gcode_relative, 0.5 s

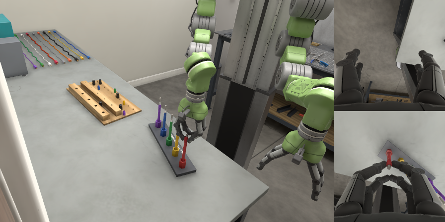R 476 53 148, 0 0 -100, 17 -99 0, 7, tips 18 -12 146, 18 11 146, -18 6 144, -18 -6 143. L 452 377 178, 0 0 -100, 0 -100 0, 126, tips 18 74 147, 18 -74 147, -18 -74 147, -18 74 147. Base. Camera 1054 394 670, -67 -51 -54, -65 76 8

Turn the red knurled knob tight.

T1 G91 G1 X7.9 Y17.0 Z0.5 A0.1 B-0.5 C-62.1 S0.0
